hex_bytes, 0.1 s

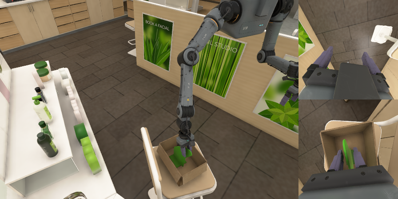R 225 941 562, 17 94 -30, -88 0 -47, 33. L 908 772 837, 0 100 0, -92 0 -39, 94. Base. Camera 933, 0 67 74, 100 0 0

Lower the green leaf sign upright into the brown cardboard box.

8047FD7F18008008009E1800800800800800800000800800800
